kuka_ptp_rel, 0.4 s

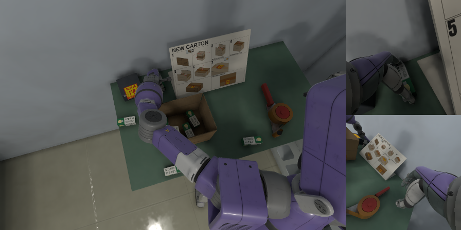R joints 140 82 -113 114 105 -44 -13, 481 -268 301, 16 14 -98, 74 63 21, 44, tips 15 17 125, 21 76 126, 4 76 126, -12 76 122. L joints 91 56 -101 52 96 -20 28, 605 475 29, 11 -24 -97, -90 -44 0, 96, tips 15 11 123, 22 -103 125, 4 -105 126, -12 -105 122. Torso joints 464. Base. Camera 46 347 987, 35 3 -94, 10 -99 0

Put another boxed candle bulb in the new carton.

R: PTP_REL {A1 0.05, A2 -0.01, A3 0.05, A4 0.05, A5 -0.04, A6 -0.07, A7 0.10}
R: GRIP(44.2)
L: PTP_REL {A1 -0.21, A2 -0.17, A3 0.25, A4 -0.39, A5 0.42, A6 -0.03, A7 -0.55}
L: GRIP(82.4)
L: SET_thumb({thumb_x -0.1, thumb_y -5.2, thumb_z 1.2})
L: SET_index({index_x 0.0, index_y -2.3, index_z 0.1})
L: SET_middle({middle_x 0.0, middle_y -3.2, middle_z 0.0})
L: SET_ring({ring_x 0.0, ring_y 2.4, ring_z 0.0})
